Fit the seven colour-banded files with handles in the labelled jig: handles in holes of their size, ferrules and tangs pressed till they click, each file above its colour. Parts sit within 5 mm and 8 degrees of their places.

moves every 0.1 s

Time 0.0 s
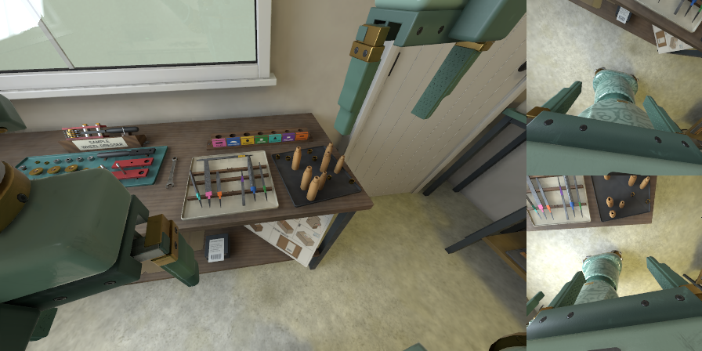C547 R538527300500600501595500531110e604501295 L468547258500600501595499531110e397490244

R500499499 L500499499
R500498499 L500498499
R500494498e501494497 L501494499e502490494
R501488498501500500500e501488495 L501488498501500500500e503482489
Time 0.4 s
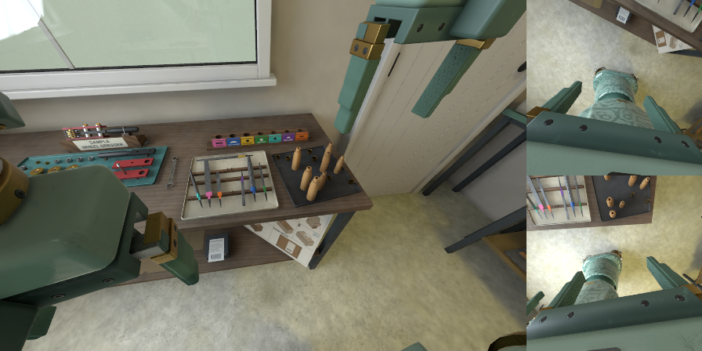C547 R537526300500600501595500531110e604502295 L468547258500600501595499531110e398490243

R501482497e501482493 L501483497e503477487
R501479498e501478492 L500479498e503476487
R500476499e501474490 L500476500e504473486
R500471499e500472489 L501472499e505471485
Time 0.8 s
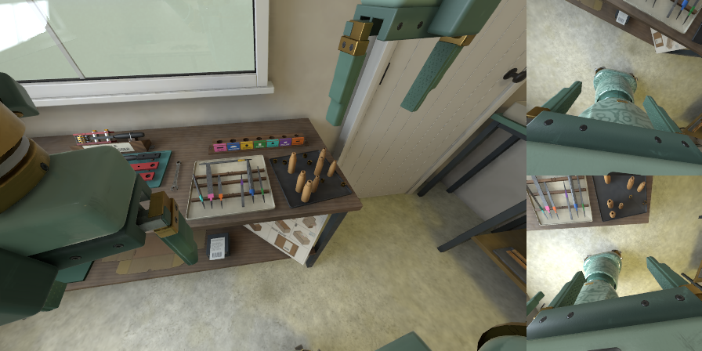C547 R536526305499600501595500531110e602502297 L467547263500600502595499531110e397489243

R500472498e499473490 L501472499e505473486
R500476499e500476491 L500476499e504477489
R500480500e501479492 L500480500e503479491
R500480500e501479492 L500480500e503479491
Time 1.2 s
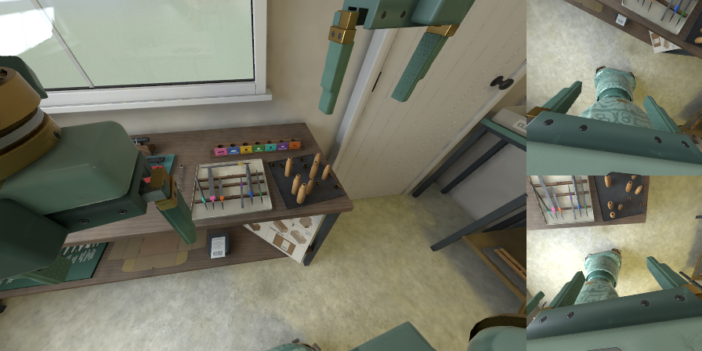C547 R534525310499600501595500531110e601500298 L465546268500600502595499531110e397488242

R500480499e501478493 L500479499e503479492
R500479499e501477492 L500479499e503478492
R500479500e501477492 L500480500e503478492
R500478500e500477493 L500479500e503478492
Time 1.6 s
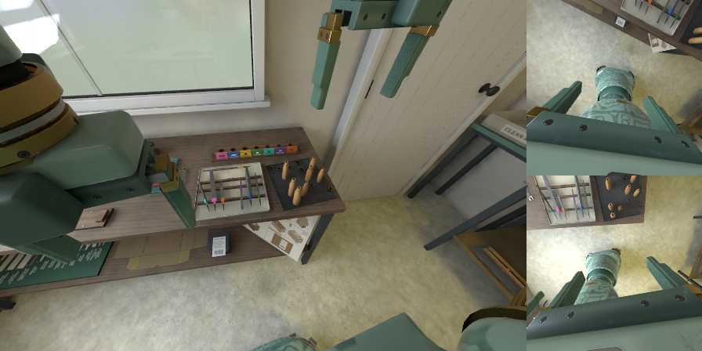C547 R533526315500600501595500531110e599500300 L464547273500600502595499531110e397488244

R500478500e500477493 L500478499e503478492
R500478499e500476492 L500477499e504477492
R500479499e500477493 L500479500e503479493
R500480500e500478494 L500480500e503479494
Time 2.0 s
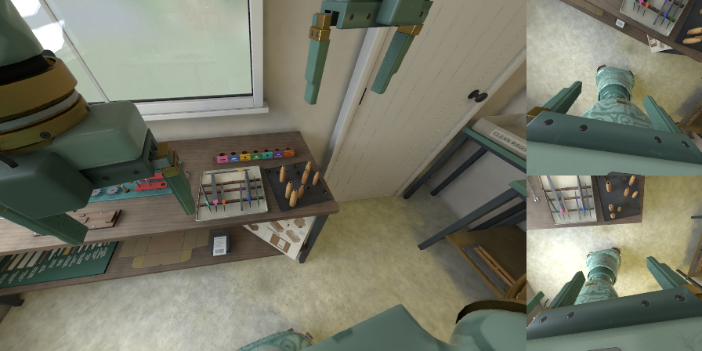C547 R531526319500600501595500531110e597499301 L462547277500600502595499531110e397488245

R500479501e500477493 L500479500e503478493
R500479500e500477493 L500479500e504478493
R500480499e500478494 L500480500e503479494
R500479500e499477494 L500478500e503478494
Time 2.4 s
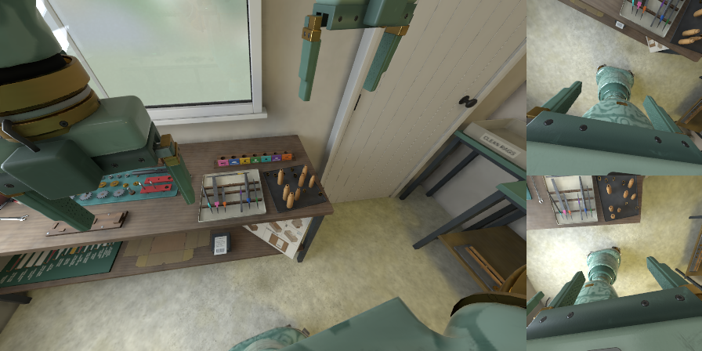C547 R530527324500600501595500531110e595499303 L461548282500600502595499531110e397488247

R500478501e499476494 L500478500e504478494
R500480500e499477494 L500480500e504479495
R500484500e500480496 L500484500e503480497
R500489501e500484497 L500489501e502484498
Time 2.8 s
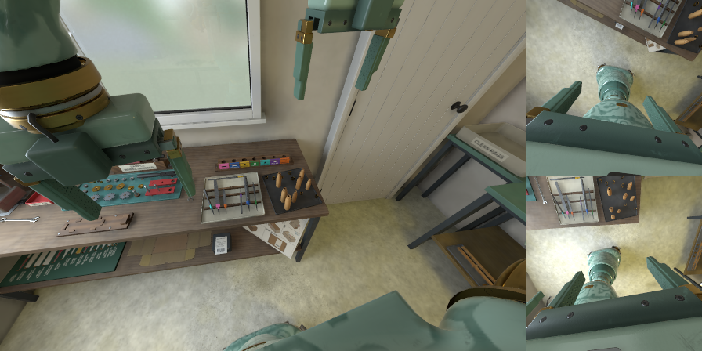C547 R529529328500600501595500531110e593498304 L459549286500600502595499531110e397489248

R500494501e500490498 L500494501500500500500e502491499
R500499501499500500500 Le501497499
hold
hold
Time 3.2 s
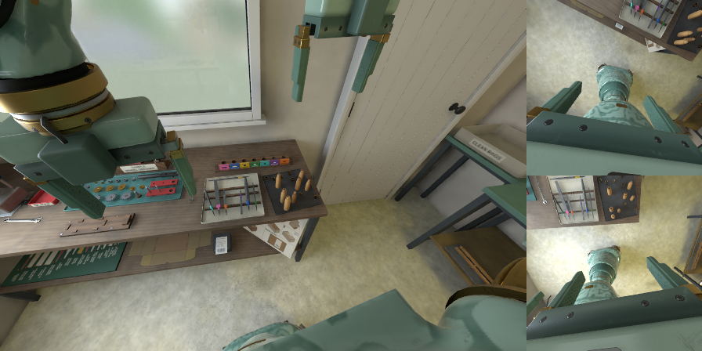C547 R529530329500600500595500531110e593497304 L459550286500600502595499531110e398488248

hold
R500498498
B501501500
B503503500
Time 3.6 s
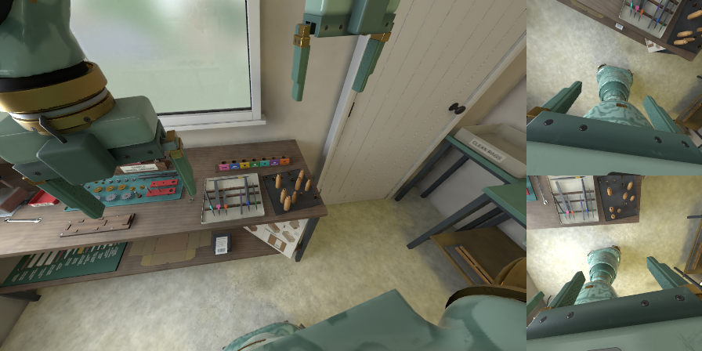C547 R528529329500600500595500531110e593497304 L459550286500600502595499531110e398488249

B505506499
B508509499
B511512499
B514514499
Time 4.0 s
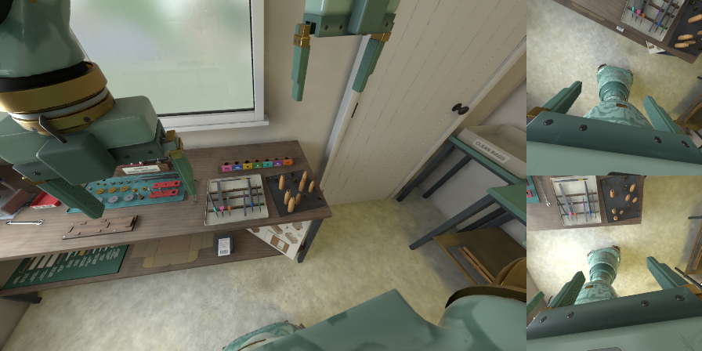C547 R528529329500600501595500531110e594497304 L459550286500600502595499531110e398487248

B517517498
B520520498
B522523498
B523524498
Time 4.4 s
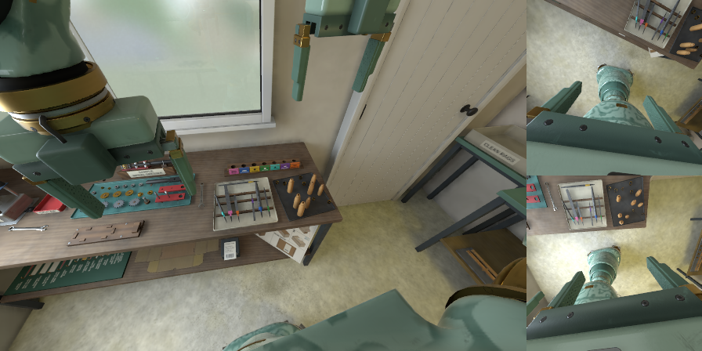C547 R528529329500600500595500531110e595497304 L459550286500600502595499531110e399487248

B525526497
B526527497
B528528497
B528529497
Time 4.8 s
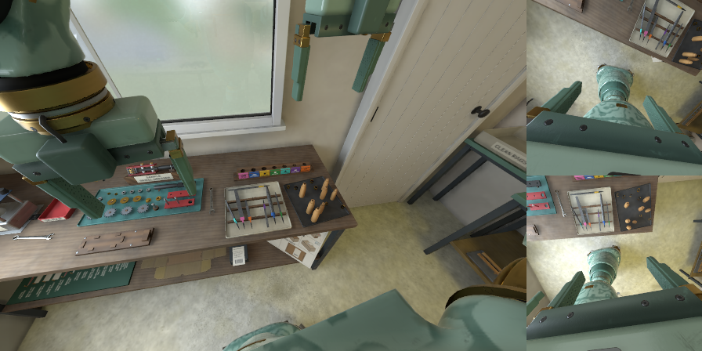C547 R528529329500600501595500531110e595497303 L459550286500600502595499531110e399487247

B529530497
B529530497
B529530497
B528529497
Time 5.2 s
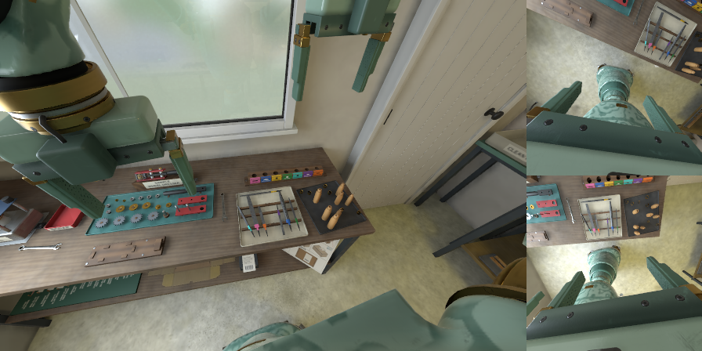C547 R528529329500600500595500531110e595497303 L459550286500600502595499531110e400487247

B527529497
B526527498
B525525498
B523524498
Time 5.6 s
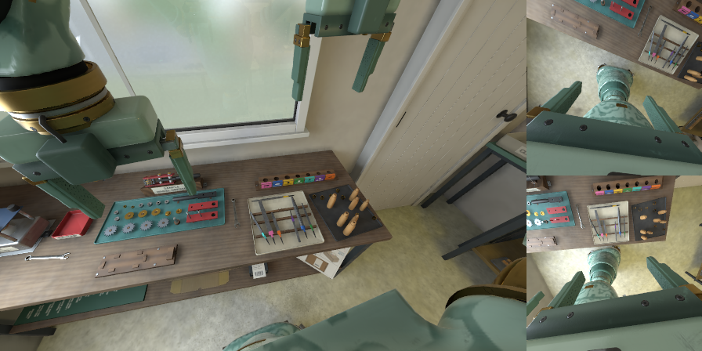C547 R528529329500600500595500531110e595497304 L459550286500600502595499531110e399487248

B521522498
B519520498
B517517498
B514514498
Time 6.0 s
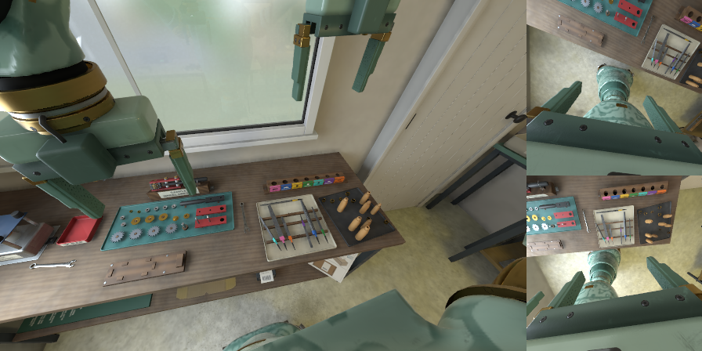C547 R528529329500600500595500531110e594497304 L459550286500600502595499531110e399487248

B511512499
B508509499
B505506500
hold
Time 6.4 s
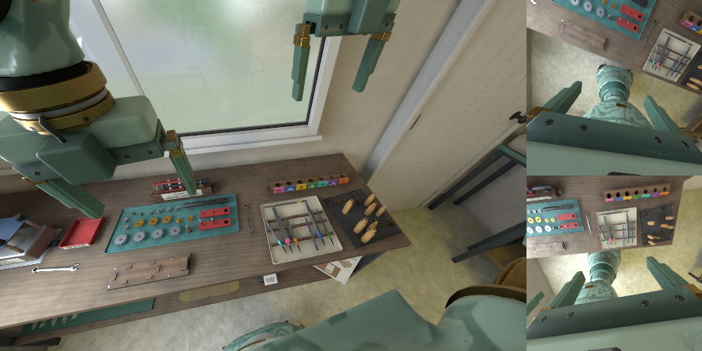C547 R529529329500600500595500531110e594497304 L459550286500600502595499531110e398487248

hold
hold
hold
hold
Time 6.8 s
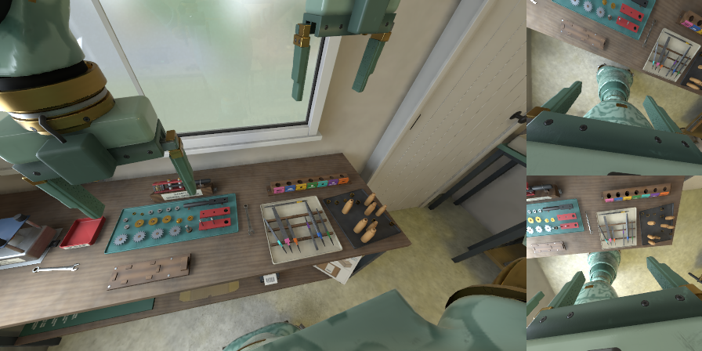C547 R528529329500600500595500531110e593497304 L459550286500600502595499531110e398487249

hold
R500500499
R498501500500500501500
R495503501500500503500
R492505501499499504500
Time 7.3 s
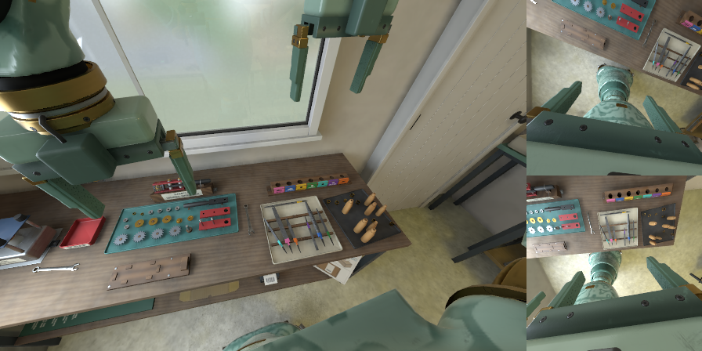C547 R527530329498600500595502531110e593498305 L459550286500600502595499531110e398487249

R489507501499499506500
R485508502499500508500e500508505
R482509502499500510500e501509505
R478510501498500511500e501512507
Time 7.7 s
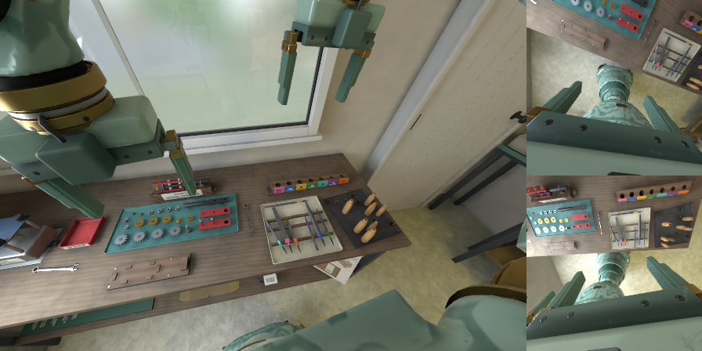C547 R521533330487599499594512531110e593502307 L459550286500600502595499531110e398487248

R475510500496501514500e502516508
R472510499495502516500e502518508
R469508497494504518500e501520509
R466505496492505520500e503521508
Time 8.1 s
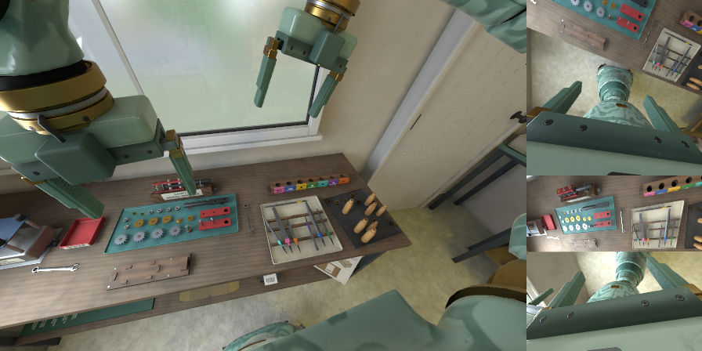C547 R510538329466594493590535527110e593509311 L459550286500600502595499531110e398487248

R464502495490507522500
R464498495488509524500
R464492496485511526500
R465486497481513527500
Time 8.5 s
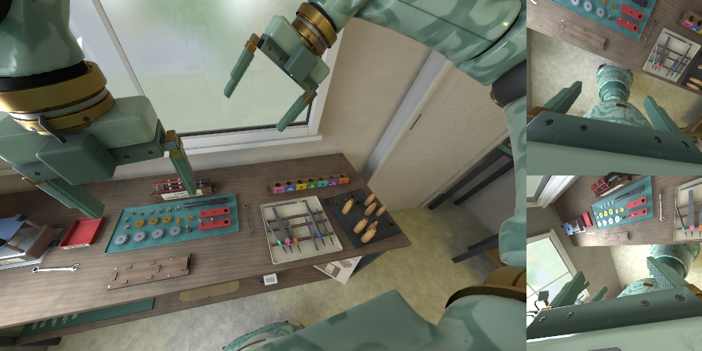C547 R494537328436575484575566508110e595520314 L459550286500600502595499531110e398487248

R468479499478514528500e506528503
R471471501475515530500
R475460502472515532500
R481448503468515533500
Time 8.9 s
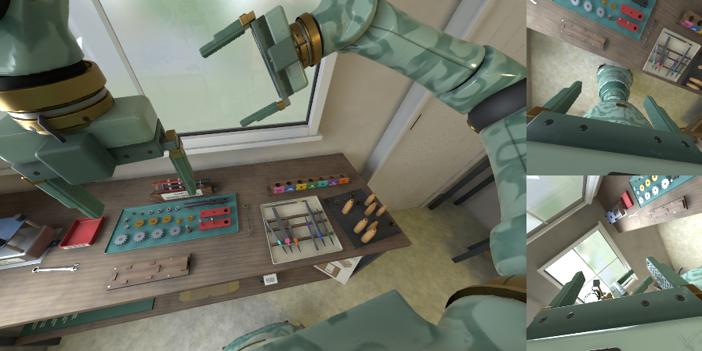C547 R482526328408535480540586468110e596531315 L459550286500600502595499531110e398487248

R490438505464513535500
R500431510460511536500
R513431517458509536500
R526435526455508537500
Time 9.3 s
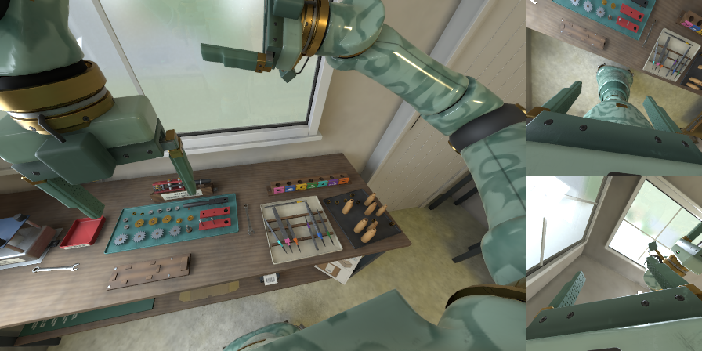C547 R480502331402485490497568426110e597542315 L459550286500600502595499531110e398487248

R537446535454507537500
R547459543453505536500
R556473550452504536500
R562489552453505536500e500532491
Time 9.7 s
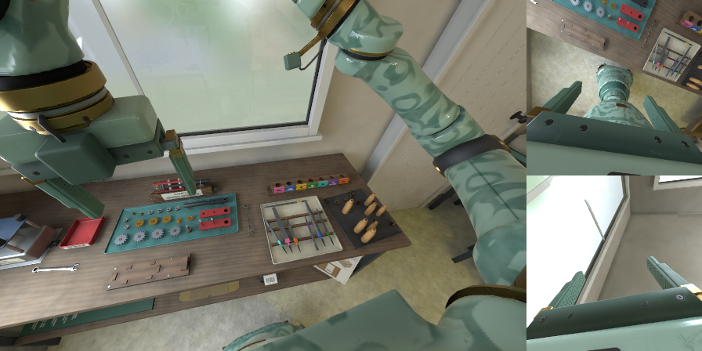C547 R500481350426440530471487405110e597555313 L459550286500600502595499531110e398487248

R566505551454505536500
R568520549455505536500
R567533544458506534500
R567545538459508533500
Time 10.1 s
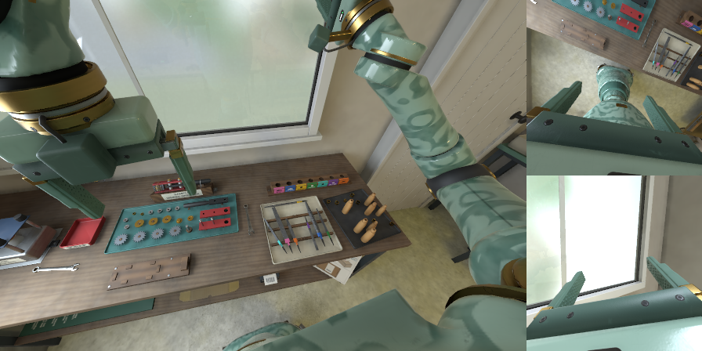C547 R528488370460445573490423437110e599567308 L459550286500600502595499531110e398488248

R566556533459509532500
R566570533459511532500
R571591539455513533500
R573612543450516535500e502520484
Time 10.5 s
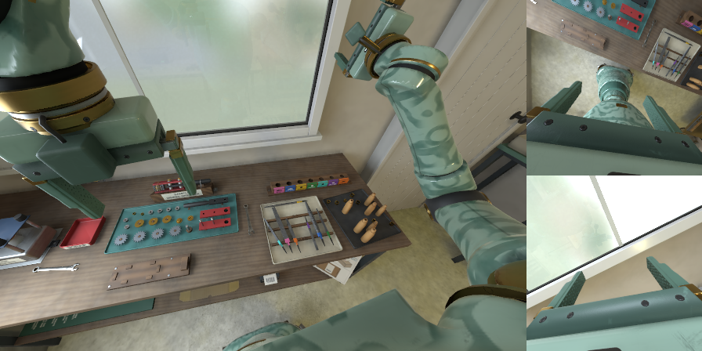C547 R553512384485480597522404484110e601578300 L459550286500600502595499531110e398488249

R570623536449517536500e500516487
R561623519453518534500e499514489
R553617500456519532500
R548609482458520529500
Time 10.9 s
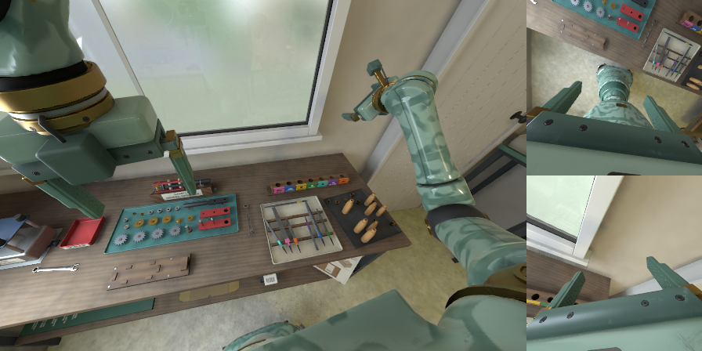C547 R583569395501552585573442535110e601584294 L459550286500600502595499531110e398487248

R543594468462519523500
R538576459467517517500e507506485
R535558456472516512500e508504486
R530542459476513508500e509502488
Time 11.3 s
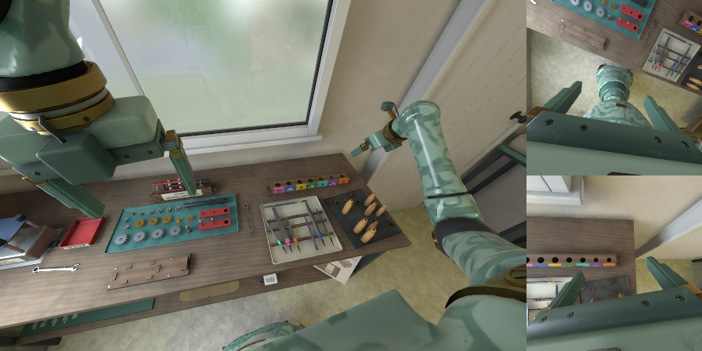C547 R599603380498586551593484532110e604588287 L459550286500600502595499531110e397488249

R526532463480511505500e509500490
R522524467484509504500e508499490
R518517472487507503500e507499492
R515512477490505501500e506499494
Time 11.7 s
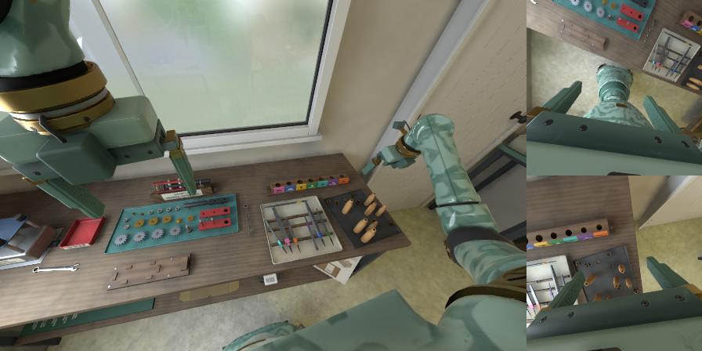C547 R609614366496596529598498521110e607588283 L459550286500600502595499531110e398488249

R511508483492504501500e504499496
R507505489495503501500
R504503494497501500500
hold
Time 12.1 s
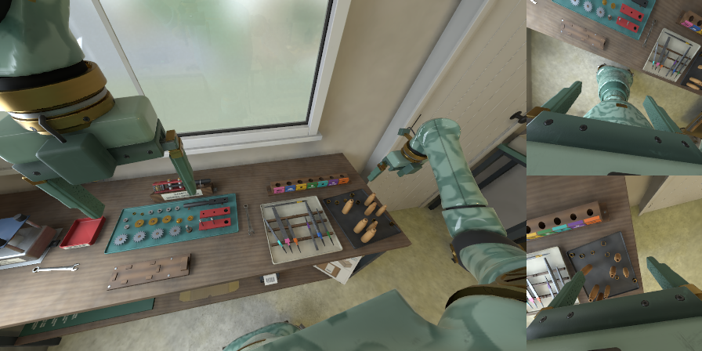C547 R612617361496598521598500518110e609588281 L459550286500600502595499531110e398487248

hold
hold
hold
R500499499
R500498499
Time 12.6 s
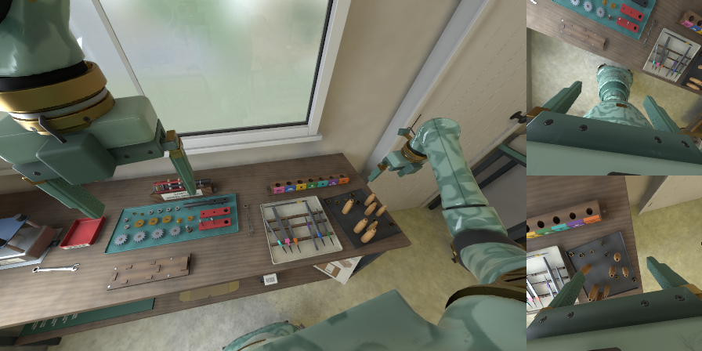C547 R612617361496598520598500518110e609587281 L459550286500600502595499531110e398487248

hold
hold
R500508500500500500460
R501517499500501500460
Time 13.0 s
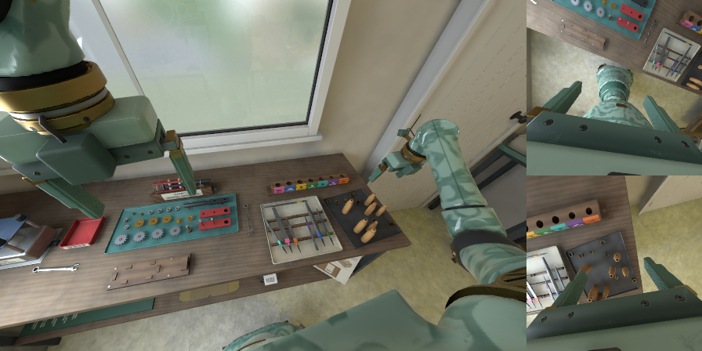C547 R612619361496598520598500518086e609588281 L459550286500600502595499531110e398487249

R501531499500501501460
R502539499500501501463
R501535499
R501524499
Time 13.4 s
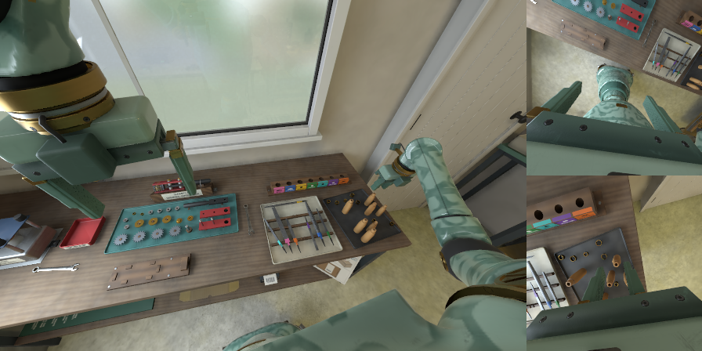C547 R613632360496598520599501517034e605592279 L459550286500600502595499531110e398487248

R501511499
R500503499
hold
hold
R500507500
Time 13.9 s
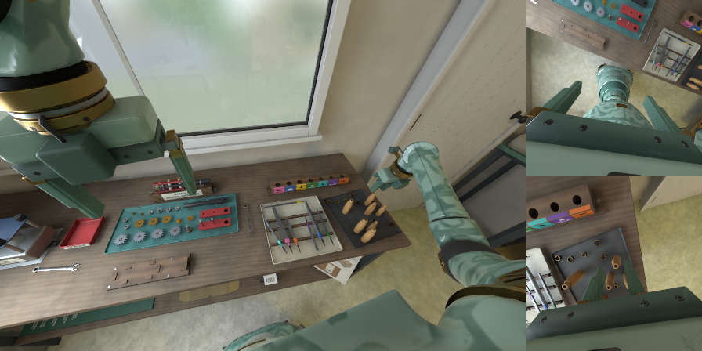C547 R613635360496598520599501517034e605593278 L459550286500600502595499531110e398487248

R501514499
R501518499
R500516499
R500509499
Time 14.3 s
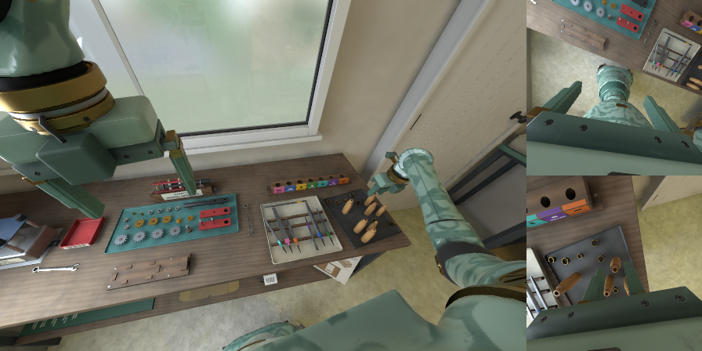C547 R613641360496598520599501517034e603595278 L459550286500600502595499531110e398487249

R500503499
hold
hold
R500499500500500500466
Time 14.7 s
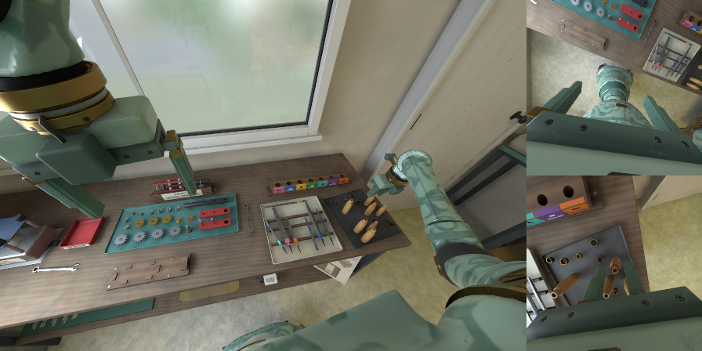C547 R613643360496598520599501517034e603595278 L459550286500600502595499531110e398487248

hold
hold
hold
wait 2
R500492500e498500502
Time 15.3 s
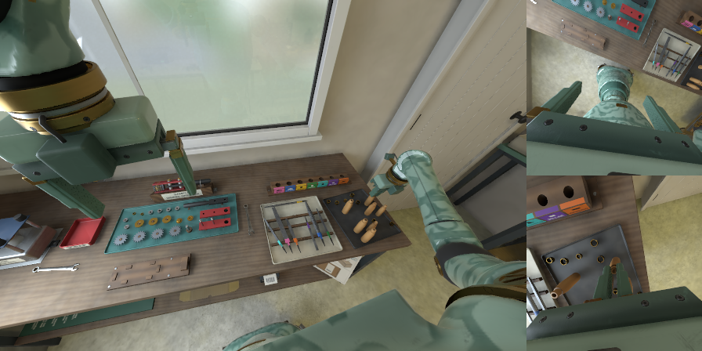C547 R613643360496598520599501516010e603595278 L459550286500600502595499531110e398487248

R498484501
R488480506
R475480512
R462485518499501500500
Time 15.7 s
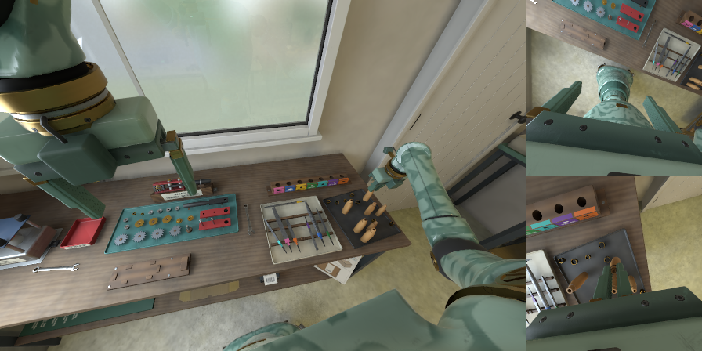C547 R608636363496598520599501516010e602594281 L459550286500600502595499531110e398488249

R454490522
R451492524500500500500
R450492525
R449493525
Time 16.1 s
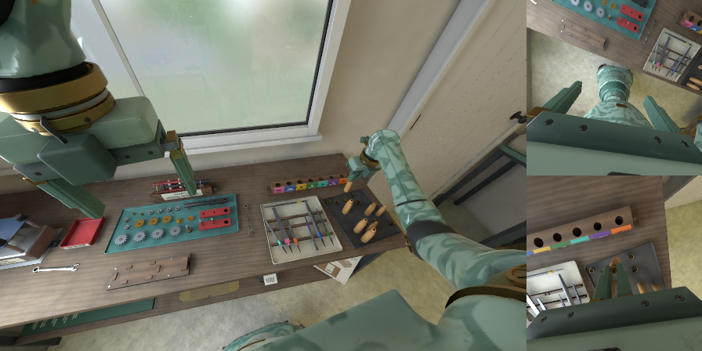C547 R588632373496598519599501516010e592594291 L459550286500600502595500531110e398487249

R450493524
R450493524
R452493524
R456494522
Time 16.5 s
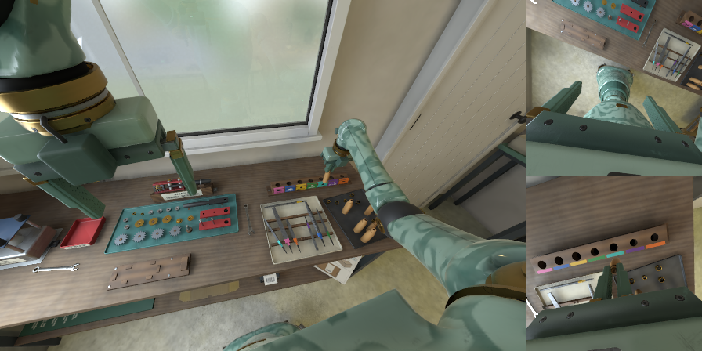C547 R566630383496598519599501516010e578590302 L459550286500600502595500531110e398487249

R463497518500500500500
R476502511
R489506505
R498505501
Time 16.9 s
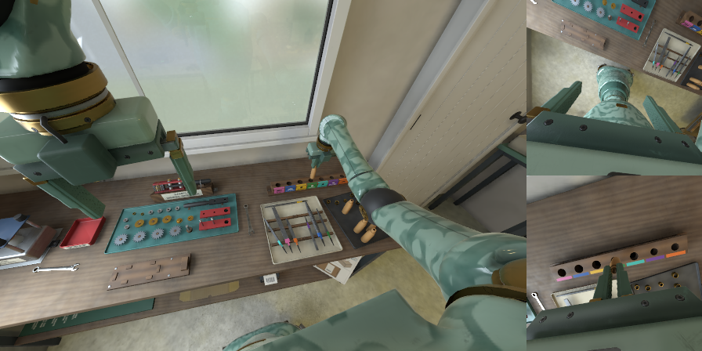C547 R556630389497598519599500516010e570587307 L459550286500600502595499531110e398488249

hold
hold
hold
R499502498500501501500
R498505496
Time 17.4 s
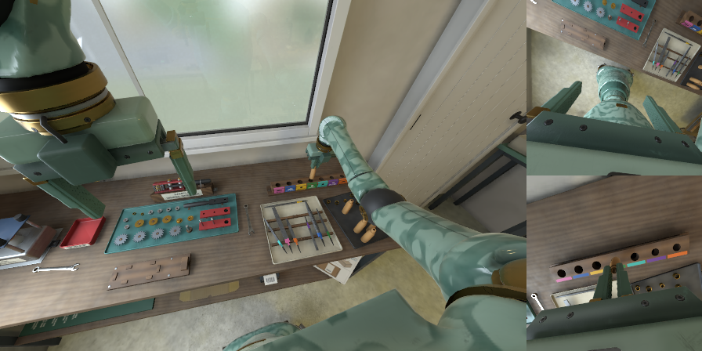C547 R555631388496598519599501516010e570587307 L459550286500600502595499531110e398488249

R498510496
R500513498
R500515499
R500515500
